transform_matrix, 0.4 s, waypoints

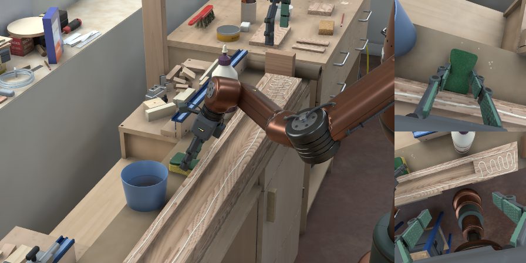R 510 -13 1258, 0 0 -100, 0 -100 0, 138. L 673 285 960, 39 0 -92, 0 -100 0, 48. Camera 1 1770 2021, 34 -79 -51, -92 -39 -2
right matrix: 1.000 0.000 -0.001 0.510 0.000 -1.000 0.000 -0.013 -0.001 0.000 -1.000 1.258; gripper: 0.138
left matrix: 0.919 -0.003 0.394 0.673 -0.002 -1.000 -0.005 0.285 0.394 0.004 -0.919 0.960; gripper: 0.048

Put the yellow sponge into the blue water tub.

right matrix: 1.000 -0.001 0.000 0.510 -0.001 -1.000 0.000 -0.013 0.000 0.000 -1.000 1.258
left matrix: 0.921 -0.005 0.391 0.672 -0.003 -1.000 -0.007 0.270 0.391 0.005 -0.921 0.957; gripper: 0.047
